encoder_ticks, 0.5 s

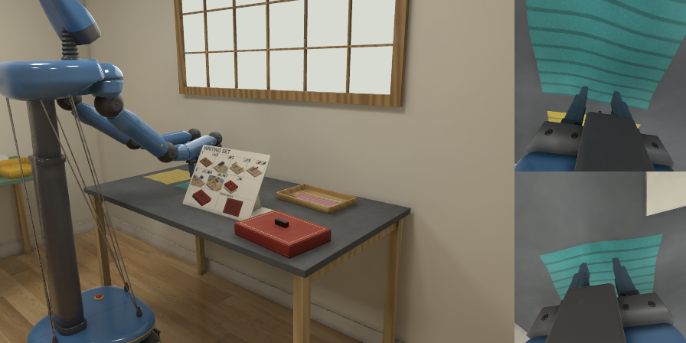R joints -7 42 58 0 -100 94, 664 -148 45, 0 0 -100, -100 -5 0, 45. L joints -18 46 51 0 -97 -69, 655 28 45, 0 0 -100, -100 -6 0, 45. Torso joints 633. Base. Camera -699 -1929 654, 66 71 -25, 73 -68 -2
1973,2522,2711,2048,912,3113,45,1842,2568,2624,2049,950,1266,45,633,0,0,2048

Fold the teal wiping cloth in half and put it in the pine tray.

1973,2522,2722,2048,901,3113,45,1843,2571,2632,2049,939,1266,45,617,0,0,2048
